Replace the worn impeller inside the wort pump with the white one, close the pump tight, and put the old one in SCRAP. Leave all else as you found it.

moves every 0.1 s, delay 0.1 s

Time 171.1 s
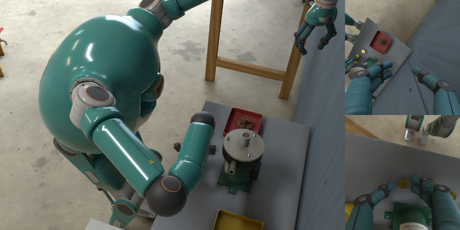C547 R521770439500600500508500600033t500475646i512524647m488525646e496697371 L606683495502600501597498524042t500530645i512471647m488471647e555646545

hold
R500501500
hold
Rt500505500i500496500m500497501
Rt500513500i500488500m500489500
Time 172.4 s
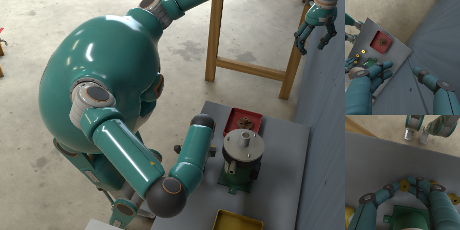C547 R521772439500600500508500600013t500486644i512516646m488517646e496698371 L606683495502600501597498524042t500530645i512471647m488471647e555646545

R500482500
R500469500
R500459500
R500452501
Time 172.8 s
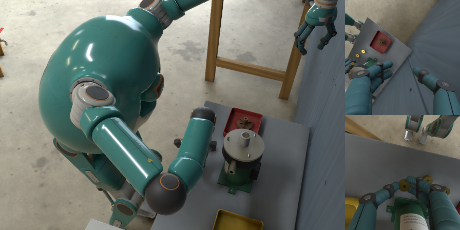C547 R521762439501600500508500600013t500486644i512516646m488516646e496693370 L606683495502600501597498524042t500530645i512471647m488471647e555646545

R500449500e498466501
R500448500
R501448501
R503448501
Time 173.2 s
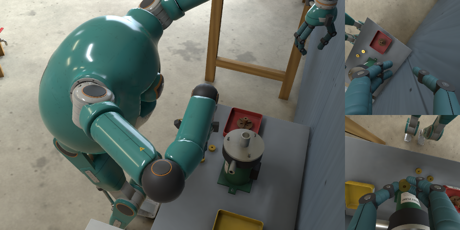C547 R521739439501600500508500600013t500486644i512516646m488516646e495680370 L606683495502600501597498524042t500530645i512471647m488471647e555646545

R507450502500499501500
R519456504500491501500
R531465506500483500500
R542478508500477500500e521494520
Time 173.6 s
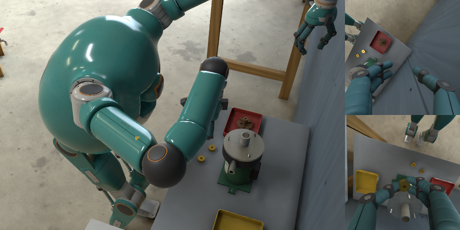C547 R527719441500600500499500600013t500486644i512516646m488516646e495670372 L606683495502600502597498524042t500530645i512471647m488471647e555646545

R548490510499472500500
R550497510499471500500
R551501510499472500500
R549505509500473500500
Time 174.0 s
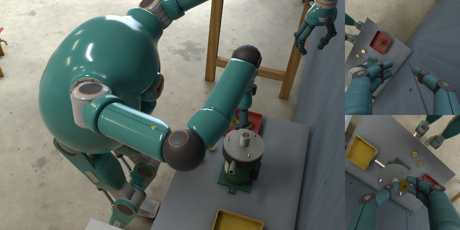C547 R547714445499600500459500591013t500486644i512516646m488516646e506669383 L606683495502600502597498524042t500530645i512471647m488471647e555646545

R544509508500475499500
R527517505500485499500
R511523502499494499500
R503521500e500507498
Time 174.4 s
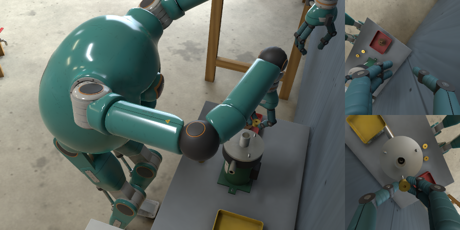C547 R563720448499600500435500576013t500486644i512516646m488516646e515674393 L606683495502600502597498524042t500530645i512471647m488471647e555646545

R500514500500500499500
R500506500 L500500500
R500502500
hold
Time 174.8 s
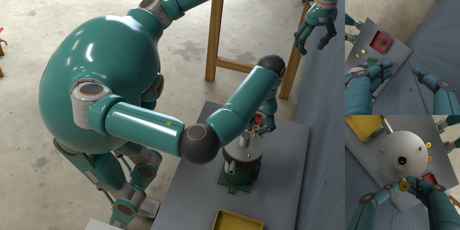C547 R563725448500600500434500576013t500486644i512516646m488516646e515676393 L606683495502600501597498524042t500530645i512471647m488471647e555646545

hold
R500500500
R500502500
R501504499
R501505499
R501504500
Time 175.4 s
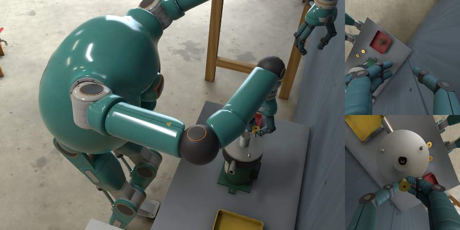C547 R563726448500600500435500576013t500486644i512516646m488516646e515677392 L606683495502600501597498524042t500530645i512471647m488471647e555646545

R500504500
R500505500
R500505500t500516493i500484494
R500505500
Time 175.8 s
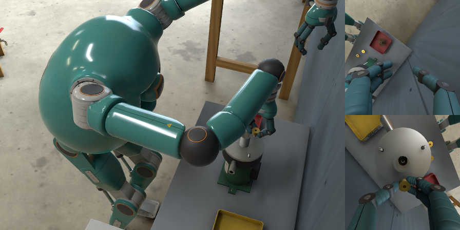C547 R563728448500600500435500576013t500486644i512516646m488516646e515678392 L606683495502600501597498524042t500530645i512471647m488471647e555646545

R500505500
R500504500500503500500
R500502500500519499500
R499502499500537499500
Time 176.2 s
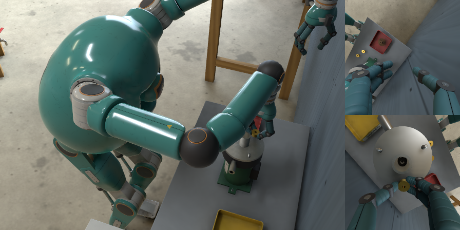C547 R563729448500600500439500579013t500485645i512515646m488515646e515679392 L606683495502600501597498524042t500530645i512471647m488471647e555646545

R499502499501546500500e499496499
R499502499501544500500
R499502499500528500500
hold
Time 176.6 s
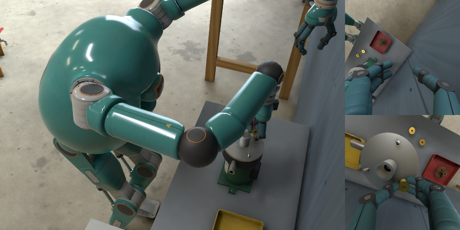C547 R563729448501600500495500600013t500485645i512515646m488516646e514678391 L606683495502600501597498524042t500530645i512471647m488471647e555646545

hold
hold
R500500500500500500500
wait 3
R500501499t500511496i500492497m500491497
R500502499499501500500t500502500i500498500m500498500
Rt500499500i500501500m500501500
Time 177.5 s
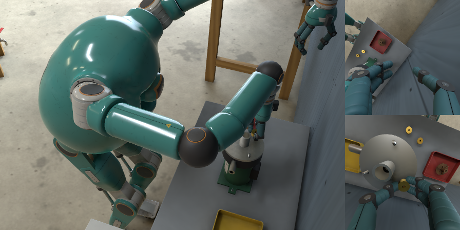C547 R563729448500600500498500600013t500485645i512515646m488516646e514678391 L606683495502600501597498524042t500530645i512471647m488471647e555646545

Rt500498500i500502500m500502500
Rt500497500i500503500m500503500
R499502499500497500500t500494500i500505500m500505500
R492498500500478501500t500494500i500506500m500506500
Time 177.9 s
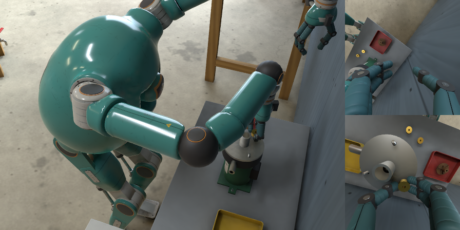C547 R563730448500600499499501600019t500482645i512518646m488519646e514678391 L606683495502600501597498524042t500530645i512471647m488471647e555646545

R488495501500457501500t500495500m500506500
R499496500500448500500
R513499501500447500500m500500501e505502507
R514500509499446501500e509501514
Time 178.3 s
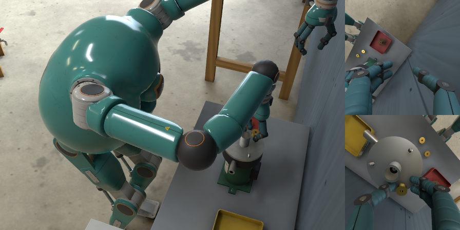C547 R560728448501600500449500586031t500476645i512523646m488525646e514679390 L606683495502600501597498524042t500530645i512471647m488471647e555646545

R505500518499447501500m500498500e509501515
R490499517500447500500i500500501e503501505
R480500509500451500500e497502495
R483501498500469500500
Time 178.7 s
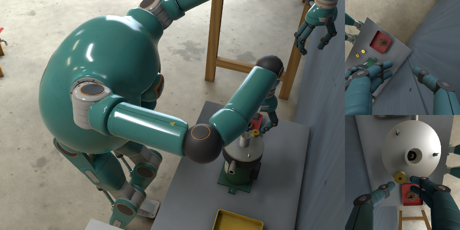C547 R562728453500600500403500523031t500476645i512524646m488524647e517679395 L606683495502600501597498524042t500530645i512471647m488471647e555646545

R493500491500493500500
R503500493500522500500
R509501494500547500500
R507501492500559500500e501495502
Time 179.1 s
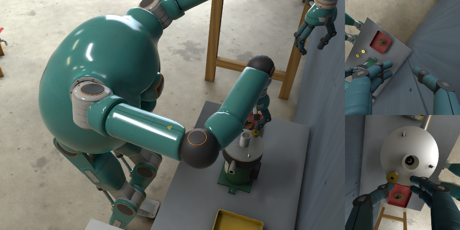C547 R558728453501600501400501508033t500474646i512524647m488523646e515680392 L606683495502600501597498524042t500530645i512471647m488471647e555646546

R501501491500561501500t500503499e498494498
R496501495500562501500t500506499e498495498
R494500502500558500500t500508498e498496498
R493500500500536500500t500509498
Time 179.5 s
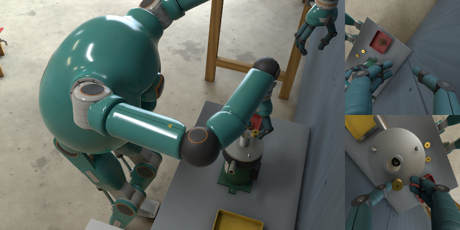C547 R560728450500600500442500582036t500470646i512524647m488523646e515678392 L606683495502600502597498524042t500530645i512471647m488471647e555646545

R494500494500510500500t500509498
R504500491500480500500t500508498
R515500491500456501500t500504499
R516500503500445501500t500499500
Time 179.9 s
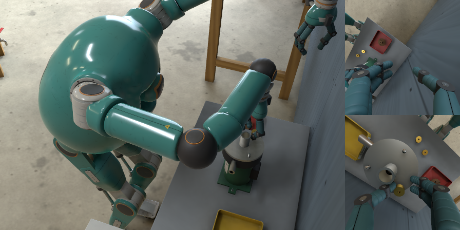C547 R559728448501600499457501590028t500478644i512524647m488523646e514678390 L606683495502600501597498524042t500530645i512471647m488471647e555646545

R510500516500442500500t500498501e510500516
R495500518499441500500t500496501
R481500512499444500500t500497501
R481501501500463500500
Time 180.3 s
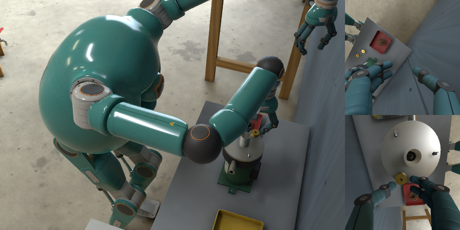C547 R563728453500600500404500528029t500477645i512524647m488523646e517679395 L606683495502600501597498524042t500530645i512471647m488471647e555646545

R491500491500489500500
R502500492500520500500
R509500495500546500500e501496502
R508501493500559500500e500494501
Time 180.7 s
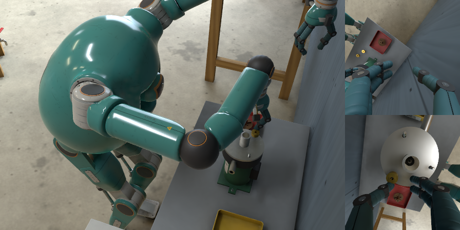C547 R558728453501600500400501506033t500474646i512524647m488523646e515680392 L606683495502600501597498524042t500530645i512471647m488471647e555646545

R502501492500561500500t500504499e498495498
R496501495500561500500t500506499e498496498
R494500502501558500500t500508498e499497499
R493500501501538500500t500509498e497497496
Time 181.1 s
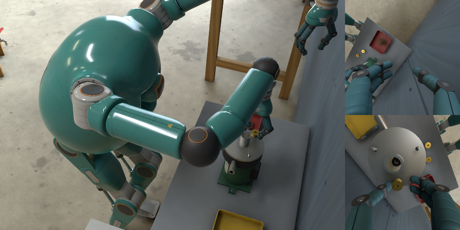C547 R560729450501600499441501581036t500470646i512524647m488523646e515678392 L606683495502600502597498524042t500530645i512471647m488471647e555646545

R493500495500513500500t500510498
R503500490500483501500
R515500490500458501500t500505499
R517501502500446501500t500501500
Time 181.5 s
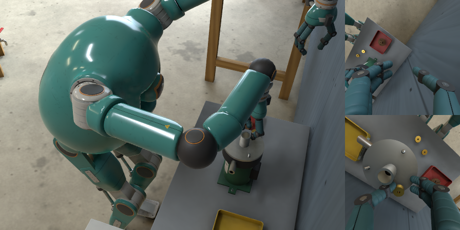C547 R559728448500600500459501591028t500478645i512524647m488523646e513678390 L606683495502600501597498524042t500530645i512471647m488471647e555646545

R511500515499442500500t500497500e510502516
R496500518499441500500t500496501e506500510
R481499513500442500500t500496501e499501498
R481500502500461500500
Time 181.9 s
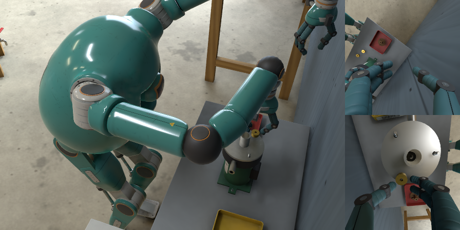C547 R563729453500600500405500530029t500477645i512524647m488523646e517679395 L606683495502600501597498524042t500530645i512471647m488471647e555646545

R490500492
R501501492500517500500
R508501495500544501500
R508501493500558501500t500502499e501494503
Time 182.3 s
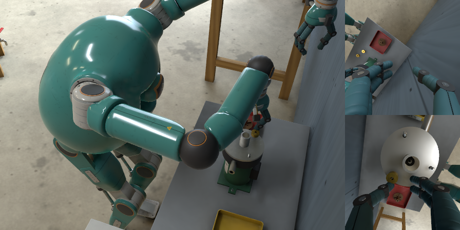C547 R558728453501600500400501505033t500473646i512524647m488523646e515680392 L606683495502600501597498524042t500530645i512471647m488471647e555646545

R503501492500560500500t500504499
R497501495500561500500t500506499
R494501502500560500500t500508498
R493500501500541500500t500509498
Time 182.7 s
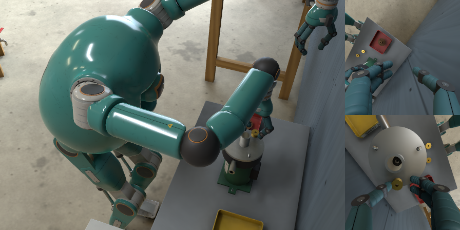C547 R561729450501600500439500579036t500470646i512524647m488523646e515678392 L606683495502600502597498524042t500530645i512471647m488471647e555646545

R493500495t500510498
R502500491501486500500t500509498e496499494
R514500490500460501500e501500501
R517500500499446501500t500500501e506502509
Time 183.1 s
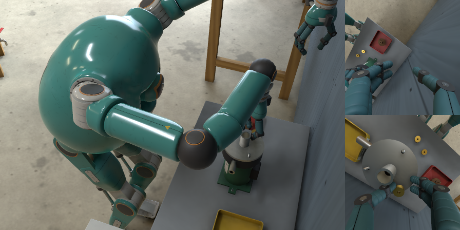C547 R559729449500600500460500592028t500479645i512524647m488523646e514678390 L606683495502600501597498524042t500530645i512471647m488471647e555646545

R511500514499442500500t500498501e510504515
R497499519500441500500t500496501e506502510
R482501514500441501500e501503501
R481500503500459500500t500497500
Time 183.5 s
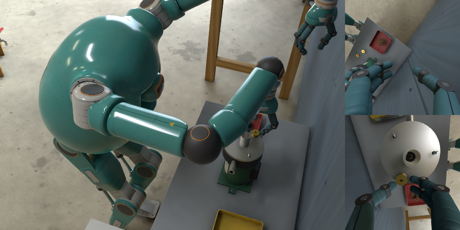C547 R563729452500600500405500532028t500478645i512524647m488523646e516679395 L606683495502600501597498524042t500530645i512471647m488471647e555646545

R489501492500483500500
R500500492500514500500t500499500
R508500495500541500500
R509501493500557500500e501495502
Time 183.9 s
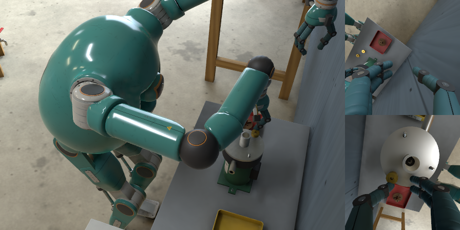C547 R558729453501600501400501504033t500474646i512524647m488523646e515680392 L606683495502600501597498524042t500530645i512471647m488471647e555646545

R503501491500561500500t500503500
R497501494500561500500t500506499
R494500502500560500500t500508499
R493500502500543500500t500509498e497495497
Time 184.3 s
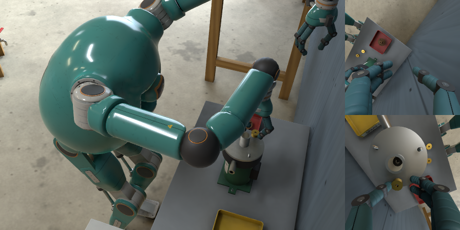C547 R561729450501600500437501577036t500470647i512524647m488523646e515678392 L606683495502600502597498524042t500530645i512471647m488471647e555646545

R493500496501519500500t500509498
R495500494t500508498
Rt500505498
Rt500499500
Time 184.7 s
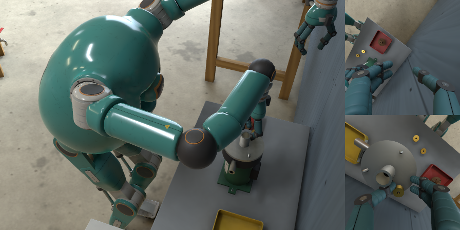C547 R558729449501600500471500596028t500478645i512524647m488523646e513677390 L606683495502600501597498524042t500530645i512471647m488471647e555646545

R500500500t500496501
hold
R506500497499484500500
R515500493499461501500
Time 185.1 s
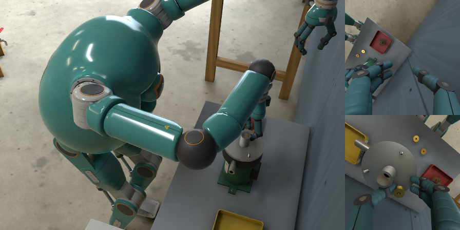C547 R558729449501600500468500595030t500476645i512524647m488523646e513677390 L606683495502600501597498524042t500530645i512471647m488471647e555646545

R517500500500447501500
R513500512500443500500e509502514
R499500518499441500500e507499512
R483500515499441500500e500501500
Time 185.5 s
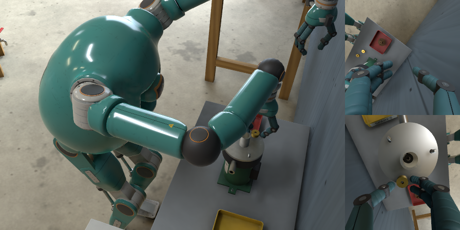C547 R564729451500600500410500544031t500476645i512524647m488523646e516679394 L606683495502600502597498524042t500530645i512471647m488471647e555646545

R480500504500457500500
R488500493500481500500
R499500492500511500500
R507500495500539500500
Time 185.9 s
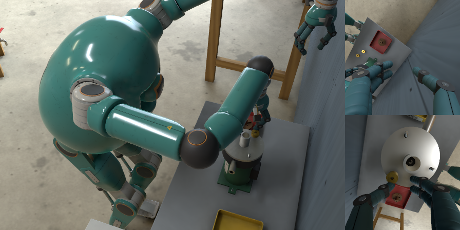C547 R558729453501600500400501497032t500474646i512524647m488523646e515680392 L606683495502600501597498524042t500530645i512471647m488471647e555646545

R509500493500556500500e500496501
R505501490500561500500e498495498
R498501493500561500500t500505499e498495498
R494500501501561500500t500508498e499497499
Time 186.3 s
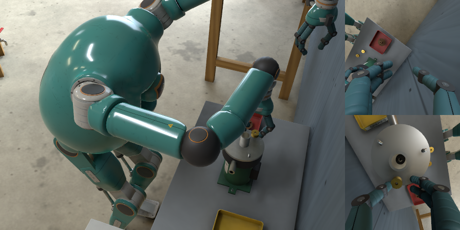C547 R561729451501600500427501569036t500470646i512524647m488523646e515678392 L606683495502600501597498524042t500530645i512471647m488471647e555646545

R493500502501545500500t500509498e498496498
R493500496500521500500
R500499492500492500500t500509498
R512500490500464501500
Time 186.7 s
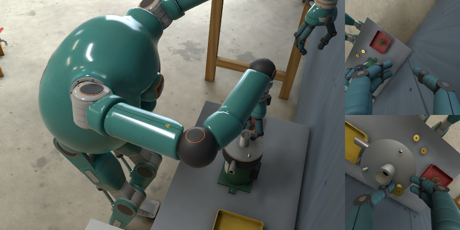C547 R558729449501600499468501595030t500477645i512524647m488523646e514677391 L606683495502600501597498524042t500530645i512471647m488471647e555646545

R517500497500449501500t500501500
R513501511499443501500t500498501
R501500519499441500500t500496501e508501513
R485500516500441500500e501499502
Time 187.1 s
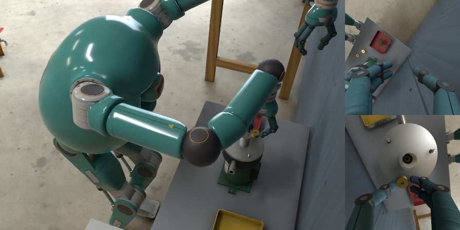C547 R564729451500600500411500546028t500478645i512524647m488523646e516680393 L606683495502600502597498524042t500530645i512471647m488471647e555646545

R480500505500455500500
R487500494500478500500
R498500491500507500500
R507500495500536500500
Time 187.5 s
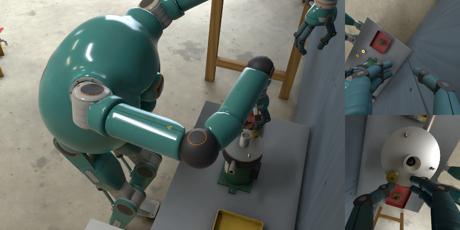C547 R558729453501600500400501496031t500475645i512524647m488523646e515680392 L606683495502600501597498524042t500530645i512471647m488471647e555646545

R509500494500555500500
R505501491500561500500e499495499
R499501493500562500500e498493498
R494500500500561500500t500507499e499493500
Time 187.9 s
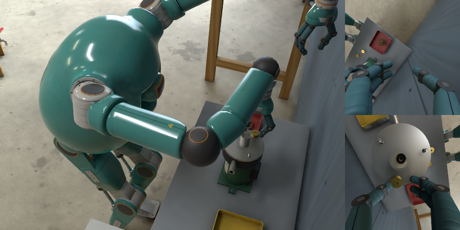C547 R561729451501600500426501567036t500470646i512524647m488523646e515679393 L606683495502600502597498524042t500530645i512471647m488471647e555646546

R493499502501547500500t500508498
R492500497501524500500t500509498
R498500492500495501500t500509498
R510500490500467501500
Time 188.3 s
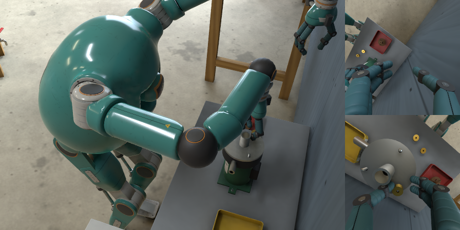C547 R558729450501600500469500595030t500476645i512524647m488523646e514677391 L606683495502600501597498524042t500530645i512471647m488471647e555646545

R517500496500449501500t500502500
R514500510499443500500t500498500e509502514
R503500518499441500500t500496501e508500513
R487500516499441500500e502501503
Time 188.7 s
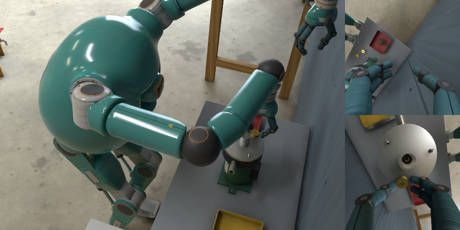C547 R564729451500600500412500548028t500478645i512524647m488523646e516679393 L606683495502600502597498524042t500530645i512471647m488471647e555646545

R480500507500452500500
R486499495500475500500
R496501491500504501500
R506500494500534500500
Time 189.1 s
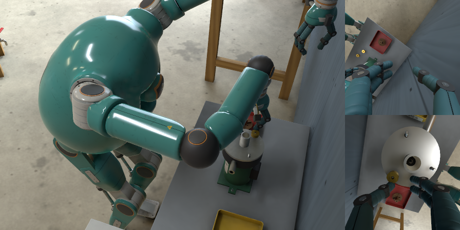C547 R558729453501600500400501496032t500475646i512524647m488523646e515680392 L606683495502600501597498524042t500530645i512471647m488471647e555646545

R509501494500554500500e500496501
R505501492500560500500e499494500
R499501493500561500500t500505499e498495498
R495501499501562500500t500508498e499497499
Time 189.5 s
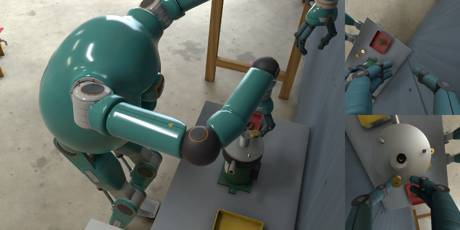C547 R561729451501600500424501565037t500470647i512524647m488523646e515678393 L606683495502600501597498524042t500530645i512471647m488471647e555646546

R493500502501550500500t500509498e499497499
R492500498500526500500t500509498
R498500493500498500500t500509498
R509500490500470501500t500507498
